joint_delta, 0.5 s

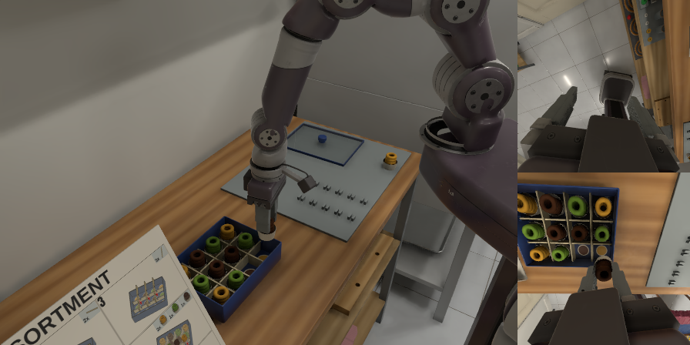R joints 24 27 44 92 -2 17 24, 377 -333 117, 0 -1 -100, -72 -70 1, 30. L joints 7 27 4 114 0 35 -6, 426 231 267, 0 0 -100, 0 -100 0, 94. Torso joints 807. Base. Camera 682 311 727, -34 -76 -56, -91 40 0

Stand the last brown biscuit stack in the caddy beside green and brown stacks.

R435573467419520539523494 L501499500501501500498500 B500500500
